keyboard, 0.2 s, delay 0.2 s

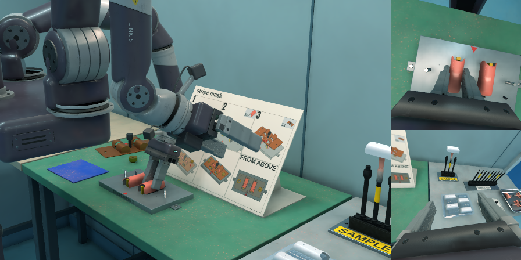R 75 295 857, 79 53 31, 55 -39 -74, 94. L -123 555 1293, -33 90 -29, -68 -1 74, 29. Base. Camera 595, 0 29 96, 100 0 0

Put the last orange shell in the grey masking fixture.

L> x3
